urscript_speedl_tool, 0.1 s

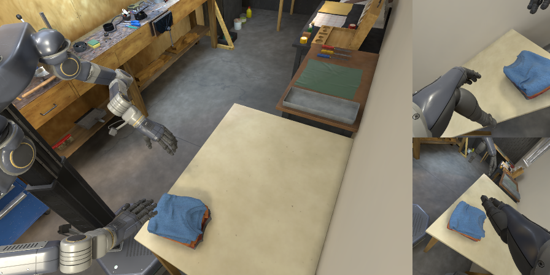R -317 772 301, 3 100 7, 45 -7 89, 30, tips 56 104 74, 27 144 97, 4 153 102, -18 145 97, -39 123 85. L -267 776 639, 12 99 -6, -90 13 42, 96, tips 15 11 123, 21 -106 124, 4 -105 125, -13 -105 122, -28 -104 102. Base. Camera 1859, -8 75 66, 99 10 0

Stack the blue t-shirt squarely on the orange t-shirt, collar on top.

speedl(in_tool([0.000, 0.000, 0.000, 0.00, 0.00, 0.00]), a=5) # right
rq_move(177) # right
set_thumb([0.000, 0.000, 0.000]) # right
set_index([0.000, 0.000, 0.000]) # right
set_middle([0.000, 0.000, 0.000]) # right
set_ring([0.000, 0.000, 0.000]) # right
set_little([0.000, 0.000, 0.000]) # right
speedl(in_tool([-0.053, 0.010, -0.007, 0.00, 0.01, -0.03]), a=5) # left
rq_move(0) # left
set_thumb([0.000, 0.000, 0.000]) # left
set_index([0.000, 0.000, 0.000]) # left
set_middle([0.000, 0.000, 0.000]) # left
set_ring([-0.001, -0.011, -0.008]) # left
set_little([0.000, 0.000, 0.000]) # left
set_base([0.000, 0.000, 0.00])
